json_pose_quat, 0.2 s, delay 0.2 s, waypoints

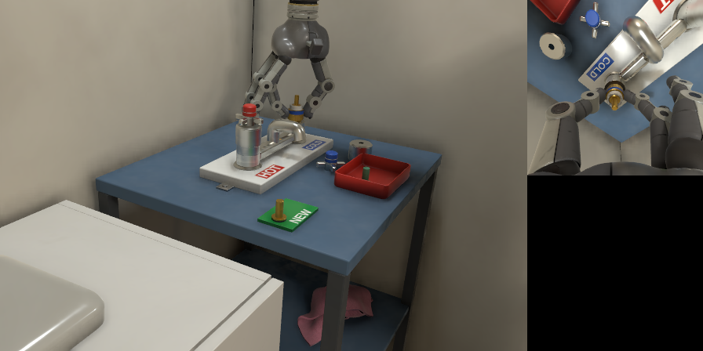R 676 -95 90, 0 0 -100, 61 79 0, 26, tips 0 -27 175, 30 94 177, 0 23 178, -30 95 176. Base. Camera 51 741 369, 59 -71 -38, -75 -66 4
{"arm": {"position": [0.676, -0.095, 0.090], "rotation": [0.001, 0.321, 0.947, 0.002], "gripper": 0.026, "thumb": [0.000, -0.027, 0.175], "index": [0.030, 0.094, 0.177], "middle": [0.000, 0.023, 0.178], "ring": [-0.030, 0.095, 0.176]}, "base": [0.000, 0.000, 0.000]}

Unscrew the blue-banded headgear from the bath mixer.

{"arm": {"position": [0.676, -0.095, 0.091], "rotation": [0.001, 0.317, 0.949, 0.002], "gripper": 0.025, "thumb": [0.000, -0.028, 0.175], "middle": [0.000, 0.024, 0.178], "ring": [-0.030, 0.096, 0.176]}}
